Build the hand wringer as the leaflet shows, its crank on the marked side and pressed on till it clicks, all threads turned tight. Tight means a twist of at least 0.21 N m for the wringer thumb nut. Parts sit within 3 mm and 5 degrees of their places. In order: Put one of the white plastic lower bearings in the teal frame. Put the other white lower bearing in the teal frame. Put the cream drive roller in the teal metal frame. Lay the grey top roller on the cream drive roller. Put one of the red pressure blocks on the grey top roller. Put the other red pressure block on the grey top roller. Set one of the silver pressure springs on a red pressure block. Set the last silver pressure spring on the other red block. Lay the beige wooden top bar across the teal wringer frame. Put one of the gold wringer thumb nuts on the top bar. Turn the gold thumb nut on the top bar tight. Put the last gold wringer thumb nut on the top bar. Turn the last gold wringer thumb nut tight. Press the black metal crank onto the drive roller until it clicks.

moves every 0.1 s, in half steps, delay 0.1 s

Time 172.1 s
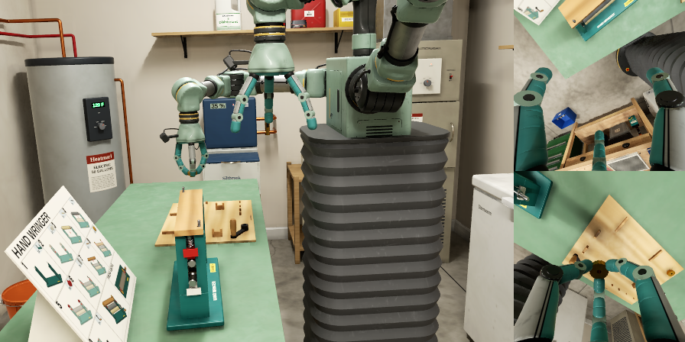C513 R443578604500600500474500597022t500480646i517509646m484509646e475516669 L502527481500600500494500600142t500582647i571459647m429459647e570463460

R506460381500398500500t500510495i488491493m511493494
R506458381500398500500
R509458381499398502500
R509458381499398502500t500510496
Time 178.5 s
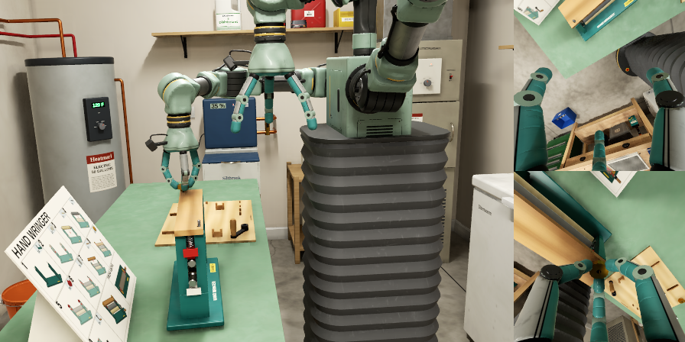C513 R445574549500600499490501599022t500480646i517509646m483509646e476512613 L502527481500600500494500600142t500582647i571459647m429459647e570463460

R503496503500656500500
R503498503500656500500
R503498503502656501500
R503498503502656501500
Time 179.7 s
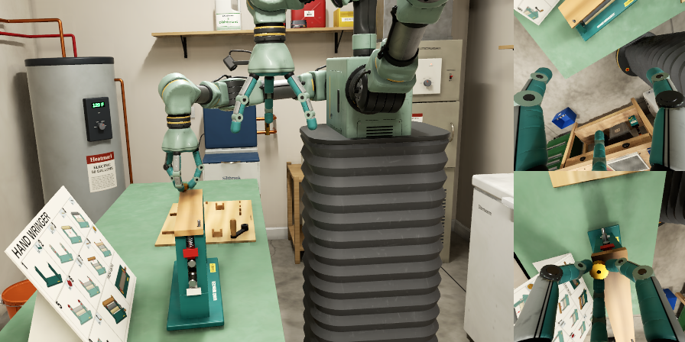C513 R445574548500600501575500434022t500480646i516509646m483509646e477521611 L502527481500600500494500600142t500582647i571459647m429459647e570463460

R502498504500656500500
R502498504500656500500e503496493
R502498504500658500500t500508497i491493496m507495497
R502498504500658500500t500503499i497498499m503498499
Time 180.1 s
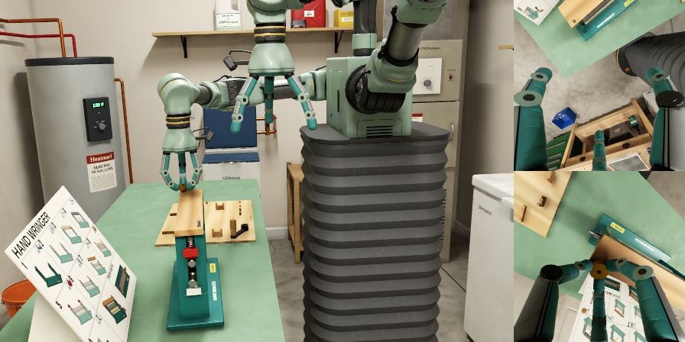C513 R445574548501600501502501400022t500480646i517509646m483509646e477521611 L502527481500600500494500600142t500582647i571459647m429459647e570463460

R502498504500650500500t500499500i501500500m499500500
R502498504500610500500t500498500i501501500m498501500
R503498503500564500500t500497500i502501500m497501500
R503498503
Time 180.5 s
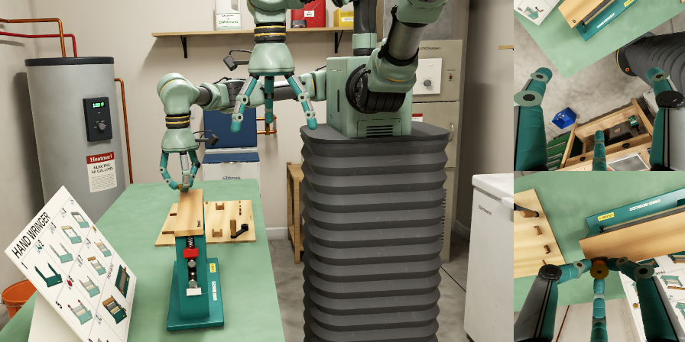C513 R445574548501600500434501425026t500478646i519510647m482510646e477523611 L502527481500600500494500600142t500582647i571459647m429459647e570463460

Ri501501499
hold
Ri502502500m499501500
Rt500499500
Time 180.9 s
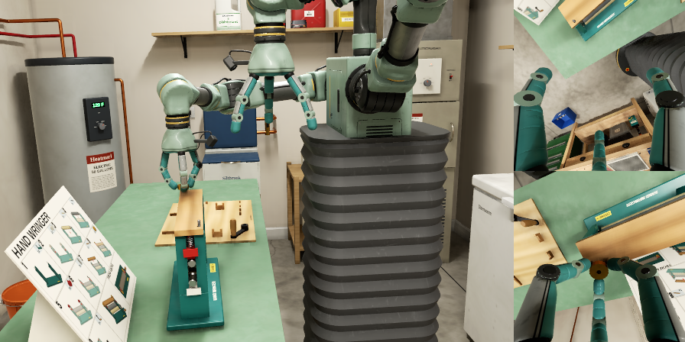C513 R445574548501600500429501429030t500477646i520511646m480511646e477523611 L502527481500600500494500600142t500582647i571459647m429459647e570463460

R502496504500496500500m499501500
R503496503500458500500
R503496503499414502500m499501500
R506498502499374502500
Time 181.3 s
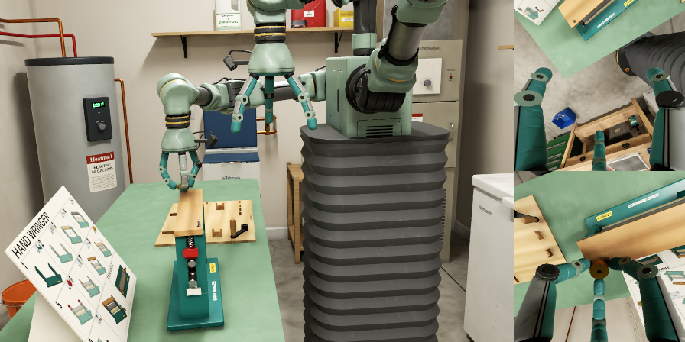C513 R445574548501600500442501419032t500476646i521512647m479512646e477522611 L502527481500600500494500600142t500582647i571459647m429459647e570463460

R505498504499354502500
R505496504500348500500
R505496504500346500500
R505496504500344500500
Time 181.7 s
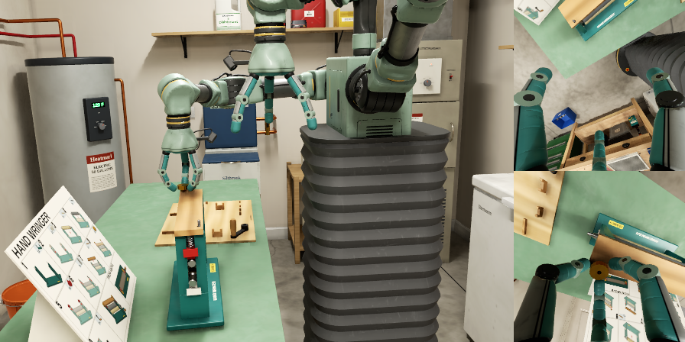C513 R445574548500600500506500400033t500476646i521512647m478512646e476520611 L502527481500600500494500600142t500582647i571459647m429459647e570463460

R505498504500344500500
R505498504500344500500
R503496505500344500500
R503496505500344500500e501488493
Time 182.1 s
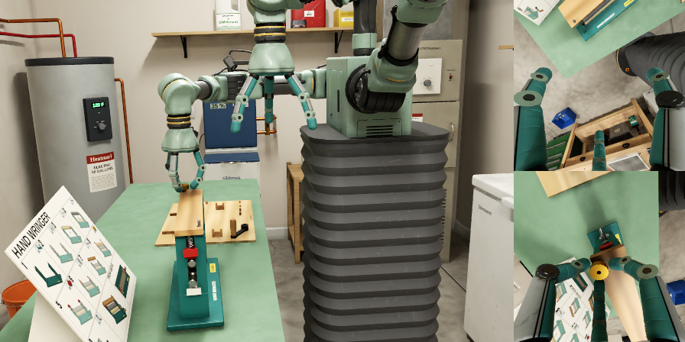C513 R445574548500600501578501437033t500476646i521512647m478512646e476516612 L502527481500600500494500600142t500582647i571459647m429459647e570463460

R502496504500344500500
R503498503500344500500
R502498504500344500500
R502498504500344500500
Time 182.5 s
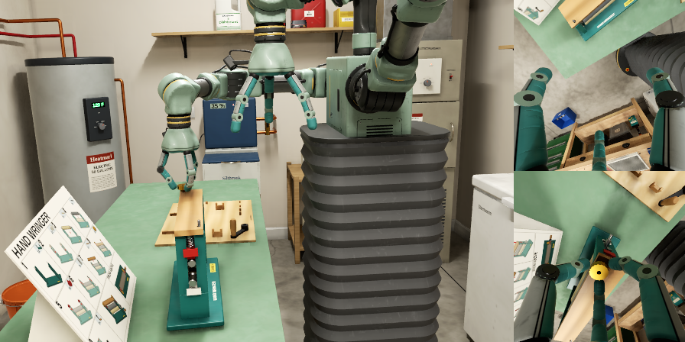C513 R445574548500600501597500526033t500476646i521512647m478512646e476513612 L502527481500600500494500600142t500582647i571459647m429459647e570463459

R502496504500344500500
R503496503500344500500
R505496504500344500500
R503496503498344499500
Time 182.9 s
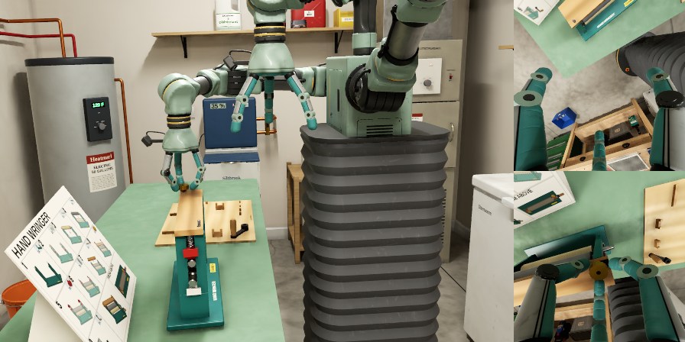C513 R445574548500600500555500584033t500476646i521512647m478512646e476510612 L502527481500600500494500600142t500582647i571459647m429459647e570463459

R502496504498344499500
R502498504498344499500e503496493
R502498504500342500500
R503498503499342502500
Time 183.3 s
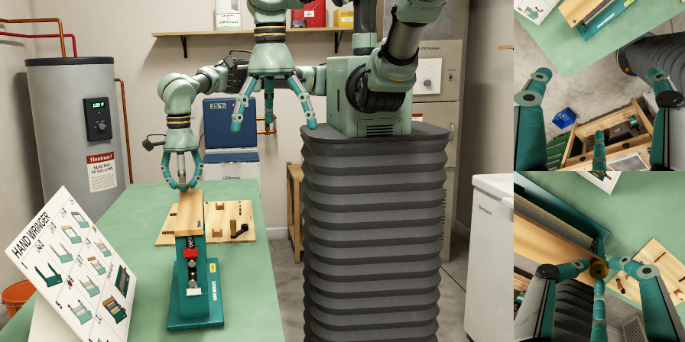C513 R445574548500600500475500597033t500476646i521512647m478512646e477508612 L502527481500600500494500600142t500582647i571459647m429459647e570463459

R503496503499344502500
R503496503500344500500
R503498503500344500500t500502500i497499500m502499500
R503498503500344500500t500509500i496498500m509495500
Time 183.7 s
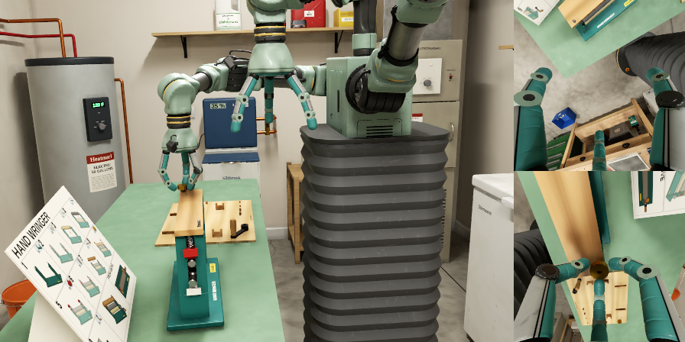C513 R445574548500600500407500537032t500476646i521512647m479512646e477506611 L502527481500600500494500600142t500582647i571459647m429459647e570463460

R503496503500348500500t500509501i496498500
R502496504500386500500t500501501i496497500m504498500
R502496504500430500500t500497500i496497500m500501500
Rt500505497i495497497m507498497
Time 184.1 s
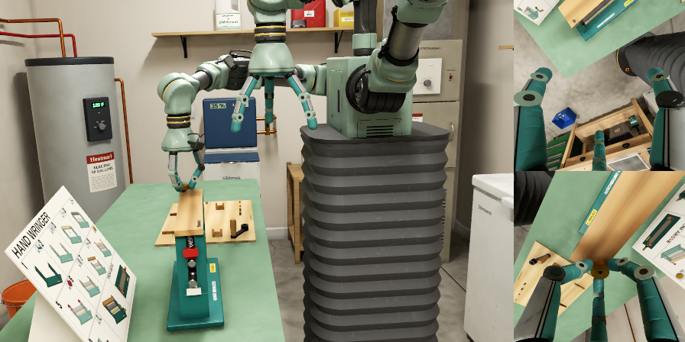C513 R445574548500600500403500474025t500480648i518511647m482509647e477505611 L502527481500600500494500600142t500582647i571459647m429459647e570463460

Rt500510496i491494495m511495495
Ri492495495
Rt500509497i491494496m512494495
Rm512495495
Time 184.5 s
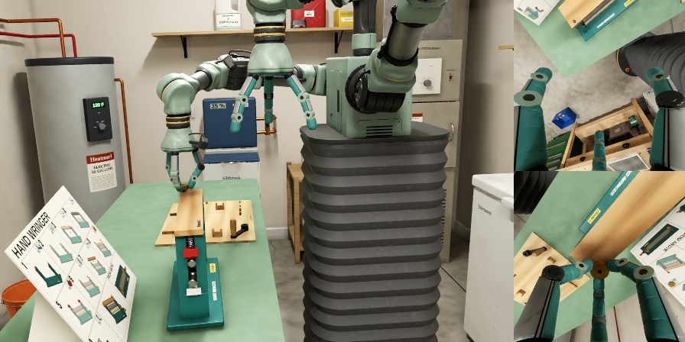C513 R445574548501600500406501466022t500481647i517511646m483509647e477505611 L502527481500600500494500600142t500582647i571459647m429459647e570463460

R503498503500508500500i491493495
R503498503500550500500e501512496
R503498503500598500500
R503498503500638500500
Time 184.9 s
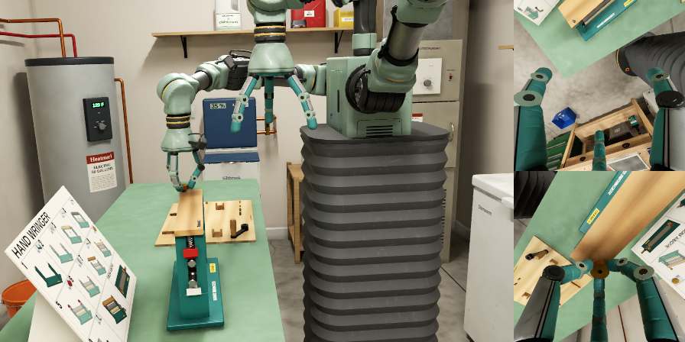C513 R445574549501600500401501485022t500481647i518510646m484509647e477505611 L502527481500600500494500600142t500582647i571459647m429459647e570463460

R503498503499658502500t500510496i488494494m512493494
R502498501499664502500t500511495i486493493m513492493
R502498501499666502500t500512495i485493493m514492492
R502498501500668500500e500520497
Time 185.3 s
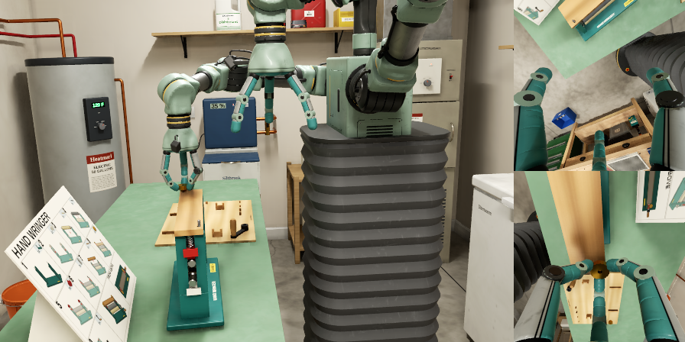C513 R445574548500600500417500555022t500481647i517510646m484509647e477506611 L502527481500600500494500600142t500582647i571459647m429459647e570463460

R500498503500668500500
R500498503500668500500i486492493m515492492
R499498504500668500500
R501498506502668501500
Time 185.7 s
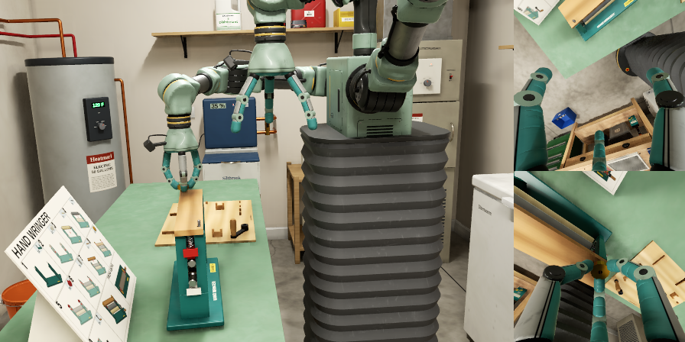C513 R445574548500600500502500600022t500482647i517511646m484509647e477509612 L502527481500600500494500600142t500582647i571459647m429459647e570463460

R501498506502668501500
R501498506502668501500
R501498506500668500500e501522496
R502498507500668500500
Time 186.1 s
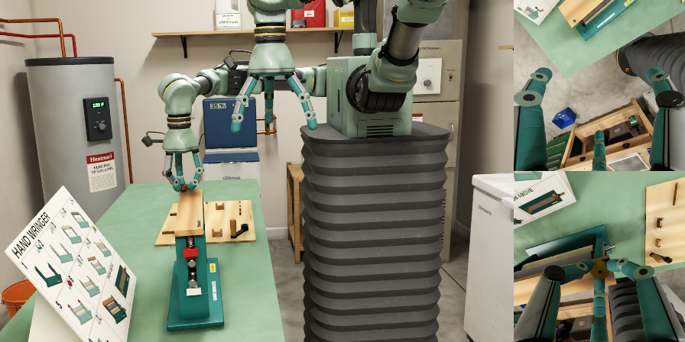C513 R445574548500600500579500561022t500482647i517511646m484509647e476511612 L502527481500600500494500600142t500582647i571459647m429459647e570463460

R502498507500670500500
R502498507502670501500
R502498507502670501500
R503498505500668500500
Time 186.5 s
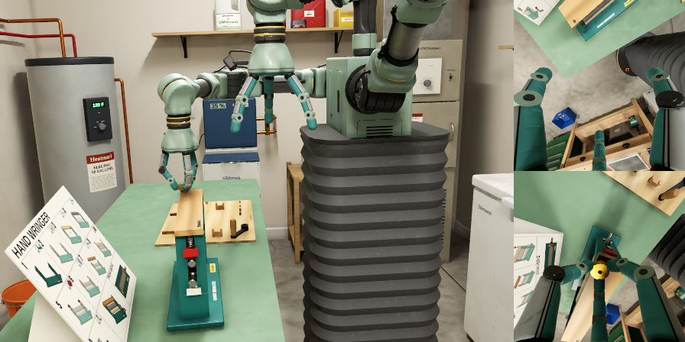C513 R445574548500600500599500487022t500482647i517511646m484509647e476513612 L502527481500600500494500600142t500582647i571459647m429459647e570463460

R505498507500668500500e502526491
R505498507500668500500e503530490 Le493502499
R505498507500668500500i486493494
R506498505500668500500
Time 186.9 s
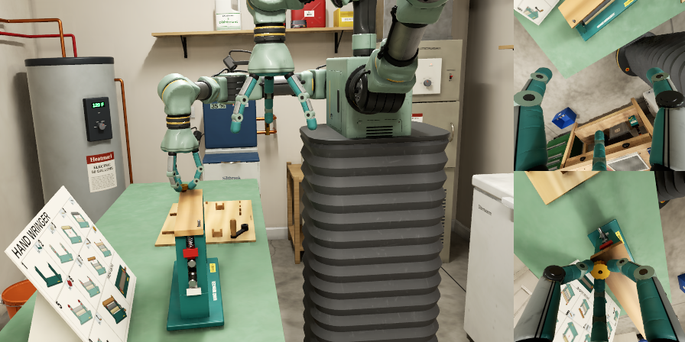C513 R445574548500600500552501415022t500482647i517511646m484509647e476516612 L502527481500600500494500600142t500582647i571459647m429459647e570463460

R506498505500668500500t500508496i490495495m511494494
R506498502498668499500t500503499i496498498m504498498
R506498502498660499500t500499500i501500500m499500500
R506498502498618499500t500498500i502501500m498501500
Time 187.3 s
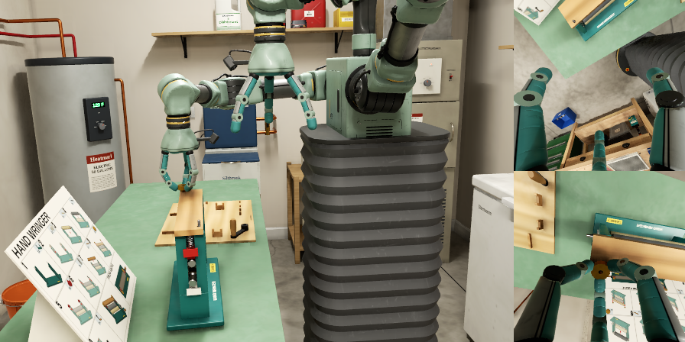C513 R445574549500600500466500406023t500482647i518512647m484510647e476520612 L502527481500600500494500600142t500582647i571459647m429459647e570463460

R504498501500570500500t500497500i502502500m497501500
R503498503t500496500i503502500m497501500
Rt500495500m496502500
Ri501500500m497501500
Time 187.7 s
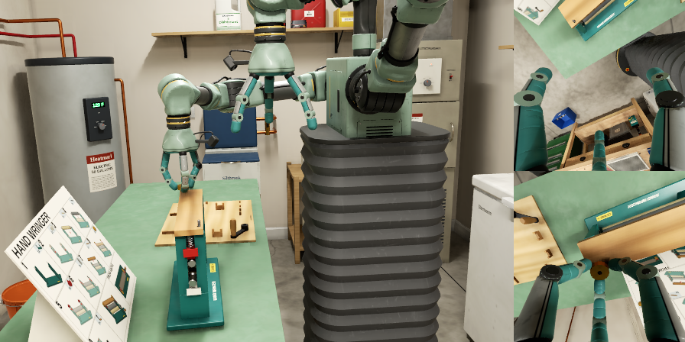C513 R445575548500600500431501427032t500477647i521513647m480512647e477522611 L502527481500600500494500600142t500582647i571459647m429459647e570463460

Rt500498500
Ri500499500
R502496504500492500500
R503496503500454500500
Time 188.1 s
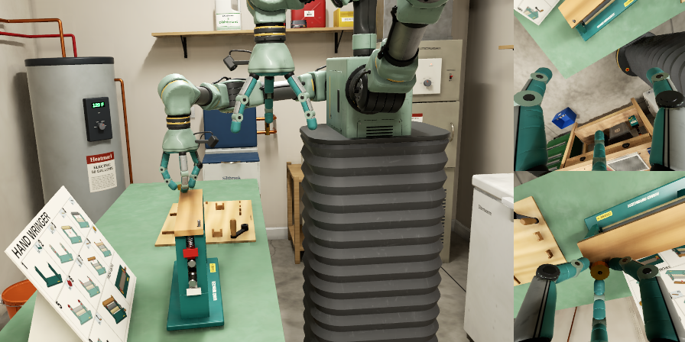C513 R445575548500600500432501427034t500475647i522513647m478512647e477522612 L502527481500600500494500600142t500582647i571459647m429459647e570463460

R503496503500408500500
R503498503500370500500
R502498504500352500500
R502498504500346500500e502486494
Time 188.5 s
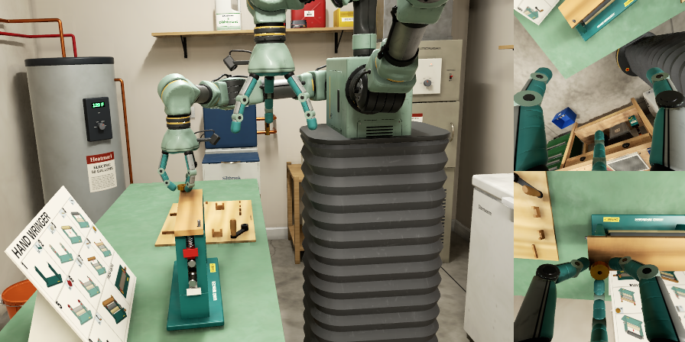C513 R445575548500600501471501404034t500475647i522513647m478512647e476520612 L502527481500600500494500600142t500582647i571459647m429459647e570463460

R502496504500346500500
R503496503500344500500
R503496503500344500500
R503496503500344500500
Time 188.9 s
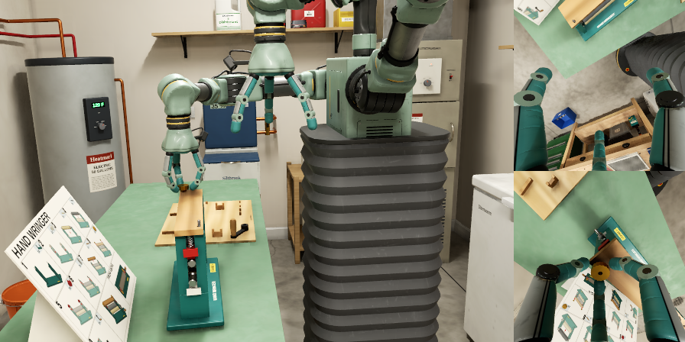C513 R445575548500600501559501420034t500475647i522513647m478512647e476517612 L502527481500600500494500600142t500582647i571459647m429459647e570463460

R503498503500344500500
R502498504500344500500
R502496504500344500500
R503496503500342500500
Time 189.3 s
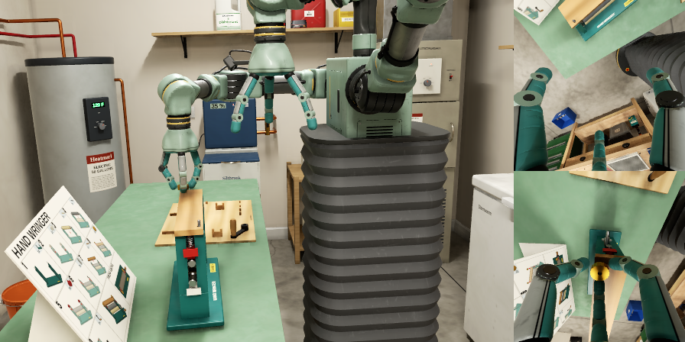C513 R445575548499600501599501490034t500475647i522513647m478512647e476513612 L502527481500600500494500600142t500582647i571459647m429459647e570463460

R505496504500342500500
R503498503500342500500
R503498503500344500500
R503498503500344500500
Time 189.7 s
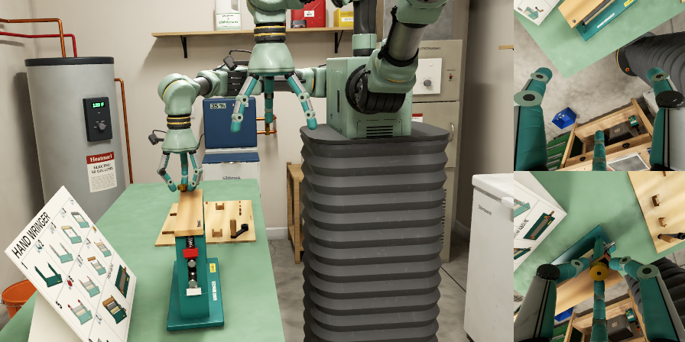C513 R445575548499600500574500567034t500475647i522513647m478512647e476510612 L502527481500600500494500600142t500582647i571459647m429459647e570463460

R503496503500344500500e504494495
R503496503498344499500
R505498504498344499500
R502498504500344500500
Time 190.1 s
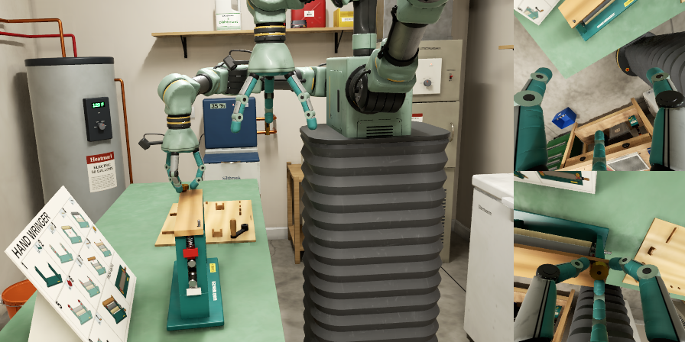C513 R445574548500600500510500599034t500475647i522513647m478512647e477509612 L502527481500600500494500600142t500582647i571459647m429459647e570463460

R503498505500344500500
R503496503500342500500
R503496503500342500500
R503496503500344500500
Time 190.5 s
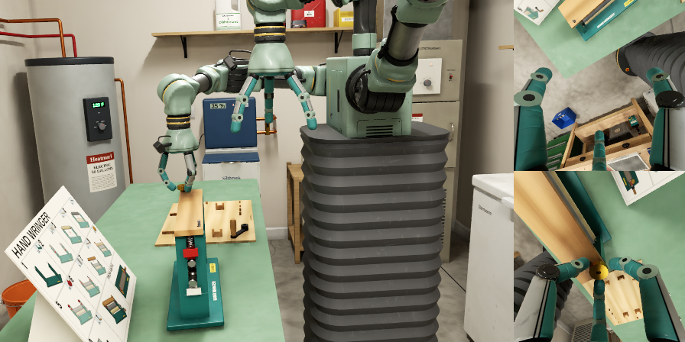C513 R445574548500600500425500567034t500475647i522513647m478512647e477507611 L502527481500600500494500600142t500582647i571459647m429459647e570463460

R503498503500344500500t500505500i496498500m504498500
R503498503500344500500t500506500i495497500m505497500
R503498505500350500500t500506500m505497500
R505496504498390499500t500501500i495497500m505497500
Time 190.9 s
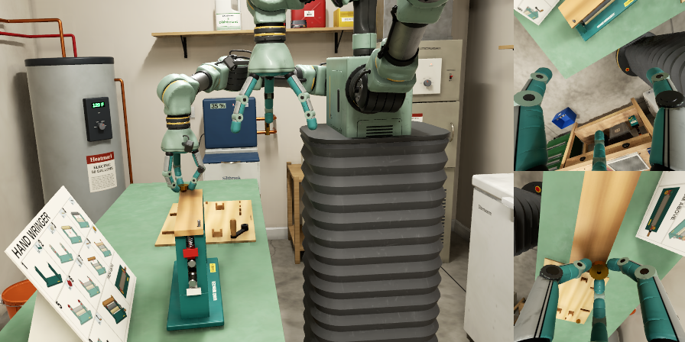C513 R445575548500600500400500500027t500479647i519511647m481511647e477506611 L502527481500600500494500600142t500582647i571459647m429459647e570463460

R502496504500434500500t500503499i498499499m502499499
Rt500507497i493495496m507497496
R503498503500490500500t500511495i488492493m512495493
Rt500512495i486490492m515494493
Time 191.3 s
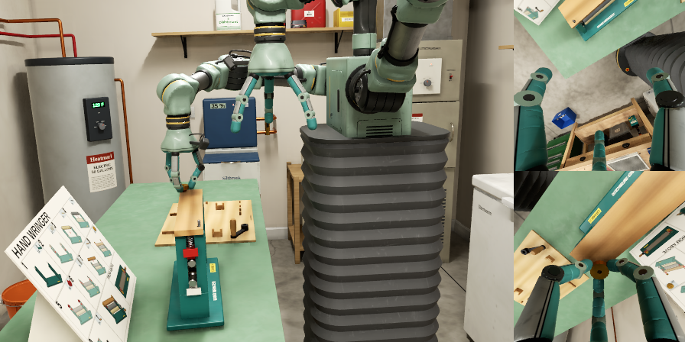C513 R445575548501600500407501463023t500480647i517511647m483508646e478505611 L502527481500600500494500600142t500582647i571459647m429459647e570463460

hold
hold
R503496503500546500500m514496493e501514498
R503496503500594500500i487490492
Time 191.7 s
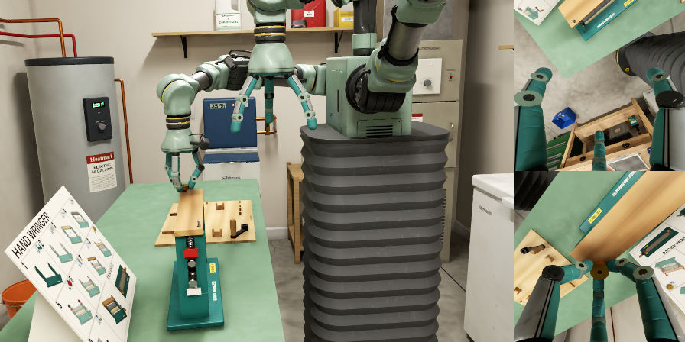C513 R445575548501600500406501466022t500481647i517510647m484508646e477505611 L502527481500600500494500600142t500582647i571459647m429459647e570463460

R503496503500632500500
R503496503500648500500
R503496503499654502500
R502496501499658502500
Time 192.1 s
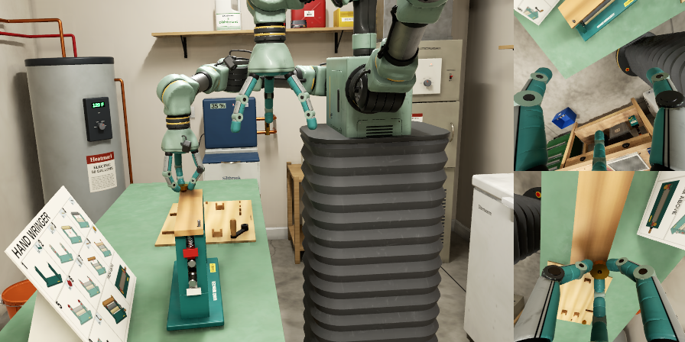C513 R445575549501600500407501537022t500481647i518510646m485509646e477507611 L502527481500600500494500600142t500582647i571459647m429459647e570463460

R502496501499658502500
R500496503500658500500
R500496503500658500500
R500496503502658501500
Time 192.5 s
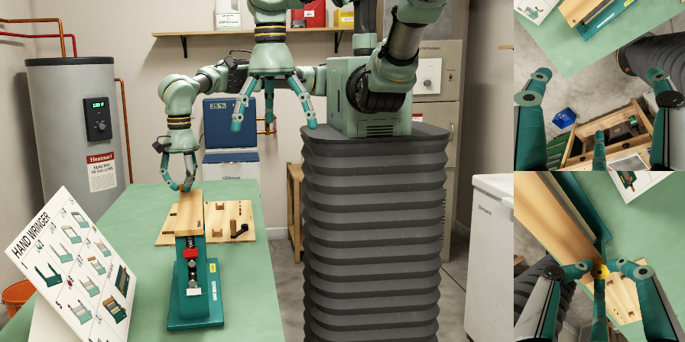C513 R445575548501600499455501589022t500481647i518510646m485509646e477508612 L502527481500600500494500600142t500582647i571459647m429459647e570463460

R500496503502658501500e501518493
R499496504502658501500
R499496504500658500500m512494494
R498496506500658500500
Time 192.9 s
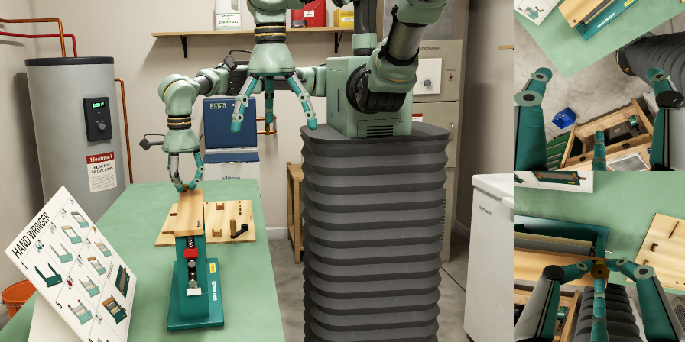C513 R445575548500600500536500593022t500481646i518510646m485509646e476510612 L502527481500600500494500600142t500582647i571459647m429459647e570463460

R499496507500658500500
R499496507502658501500
R499496507502660501500
R502496507502660501500
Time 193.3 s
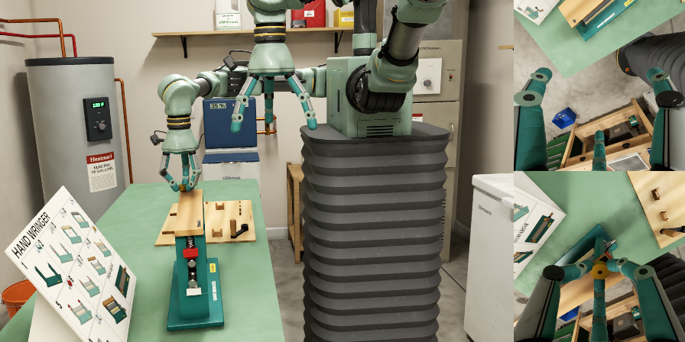C513 R445575548500600500593500536022t500481646i517510646m484509646e476512612 L502527481500600500494500600142t500582647i571459647m429459647e570463460

R502496507500658500500e500526490
R502496507500658500500
R502496507500658500500
R504496508500658500500i485491492
